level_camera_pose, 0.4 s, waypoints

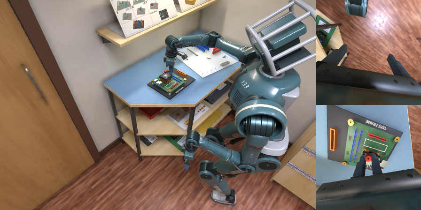R 71 775 1017, 1 100 0, -22 0 -98, 17. L 158 1027 541, 0 100 0, -31 0 -95, 110. Base. Camera 1697, -1 73 68, 100 2 0
R518694504501600500478500402017 L539757385500600500469500405110 B500500500

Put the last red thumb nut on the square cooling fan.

R510694499500600500506500400009 L540757385
